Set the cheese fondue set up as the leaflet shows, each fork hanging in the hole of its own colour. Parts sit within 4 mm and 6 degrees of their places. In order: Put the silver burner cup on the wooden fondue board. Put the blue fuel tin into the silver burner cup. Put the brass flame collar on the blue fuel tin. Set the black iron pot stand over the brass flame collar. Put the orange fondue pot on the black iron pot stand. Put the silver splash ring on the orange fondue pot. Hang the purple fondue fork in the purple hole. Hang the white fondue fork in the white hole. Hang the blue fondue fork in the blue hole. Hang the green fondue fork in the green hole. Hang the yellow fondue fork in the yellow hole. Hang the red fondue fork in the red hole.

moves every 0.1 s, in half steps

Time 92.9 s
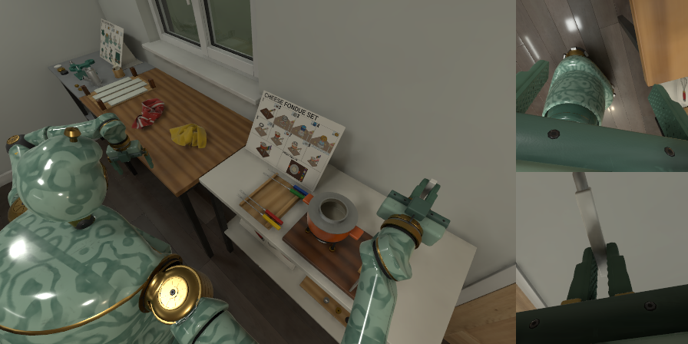C548 R595607333569494572428501569012e519634236 L371675414500600499597500525110e300627398

R500508500
R500506500
hold
R499500499
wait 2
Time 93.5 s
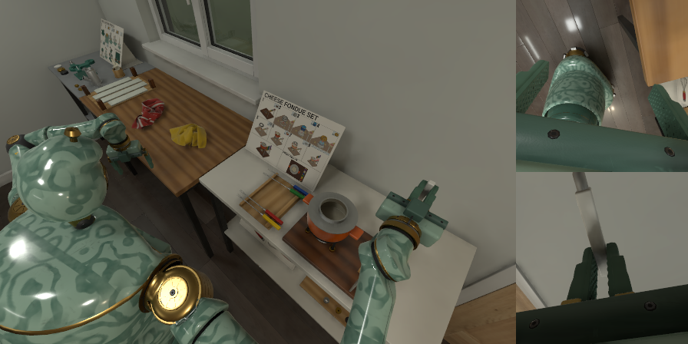C548 R595608333569494572428501569012e519635235 L371675414500600499597500525110e300627398

R500524500499500501500
R500552500e494520492
R503578503497500503500e494530495
R504594504496498504500e494534498 Le501506501
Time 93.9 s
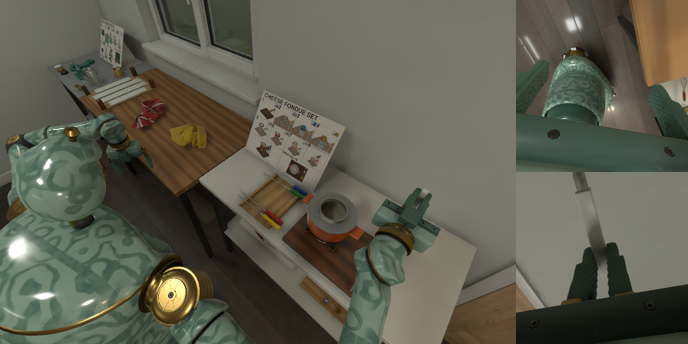C548 R595618333570496572428501570012e518638235 L371675414500600500597500525110e300627398

R503602505496498504500
R500598503496500504500
R499582499
R499558499
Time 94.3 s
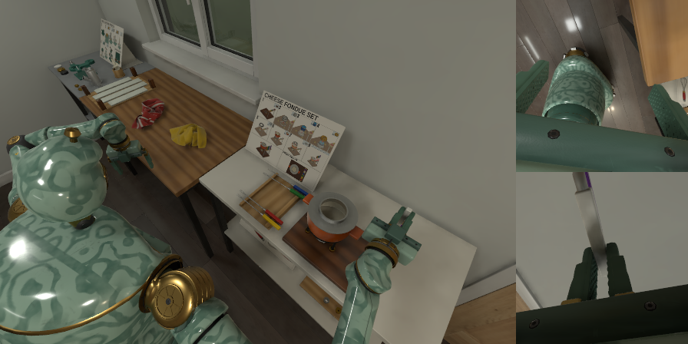C548 R595638333569499572428501569012e516647234 L371675414500600500597500525110e300628398

R499536499
R497520500
R497510500
hold
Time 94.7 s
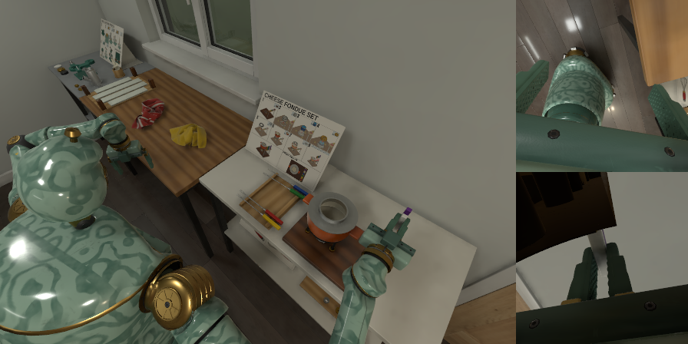C548 R595644333570500572428502570012e515651234 L371675414500600499597500525110e300628398

hold
hold
R499498501501500501510
R499496501501500501509
hold
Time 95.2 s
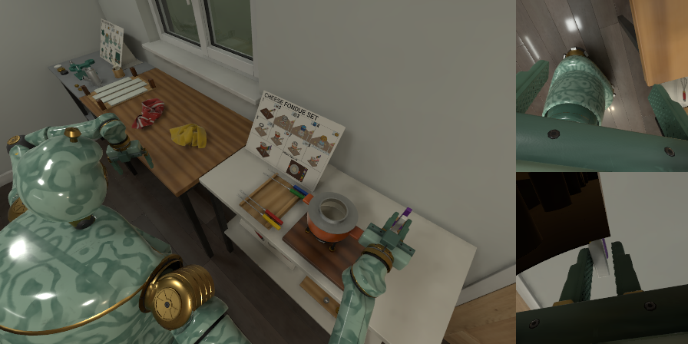C548 R595644333570500572428501570022e515651235 L371675414500600499597500525110e300628398

hold
hold
R499498499
R499490499
